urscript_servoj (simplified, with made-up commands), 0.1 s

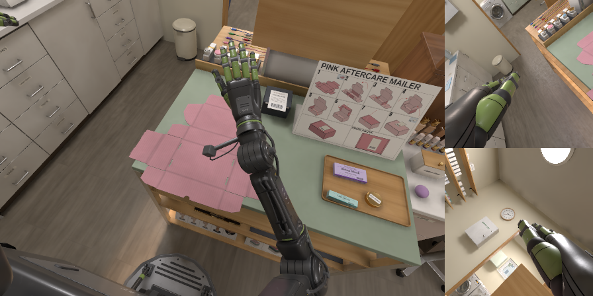R joints 43 29 -34 114 7 -35 23, 602 -74 1187, 87 25 -42, 31 39 87, 30, tips 55 104 74, 27 144 96, 5 153 102, -18 145 97, -39 121 88. L joints 9 108 25 98 105 -84 15, 391 447 1278, 0 0 -100, -100 0 0, 29, tips 56 -104 74, 26 -142 99, 4 -153 102, -18 -145 98, -39 -121 88. Torso joints 456. Base. Camera 146 -167 1580, 54 13 -83, 32 -95 5
right: servoj([0.7544, 0.5112, -0.5981, 1.9850, 0.1295, -0.6108, 0.4083])
right: rq_move(175)
right: set_thumb([0.055, 0.104, 0.074])
right: set_index([0.027, 0.144, 0.096])
right: set_middle([0.005, 0.153, 0.102])
right: set_ring([-0.018, 0.145, 0.097])
right: set_little([-0.039, 0.121, 0.088])
left: servoj([0.1592, 1.8847, 0.4415, 1.7091, 1.8373, -1.4691, 0.2671])
left: rq_move(178)
left: set_thumb([0.056, -0.104, 0.074])
left: set_index([0.026, -0.142, 0.099])
left: set_middle([0.004, -0.153, 0.102])
left: set_ring([-0.018, -0.145, 0.098])
left: set_little([-0.039, -0.121, 0.088])
set_torso([0.456])
set_base([0.000, 0.000, 0.0000])

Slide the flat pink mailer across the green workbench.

right: servoj([0.6529, 0.5366, -0.5237, 1.9979, 0.2897, -0.8594, 0.5864])
right: set_index([0.027, 0.143, 0.096])
right: set_middle([0.004, 0.153, 0.101])
right: set_little([-0.040, 0.123, 0.085])
left: servoj([0.1583, 1.8863, 0.4419, 1.7073, 1.8385, -1.4693, 0.2659])
left: set_index([0.026, -0.144, 0.096])
left: set_middle([0.004, -0.153, 0.101])
left: set_little([-0.039, -0.120, 0.088])
set_base([0.000, 0.000, 0.0003])
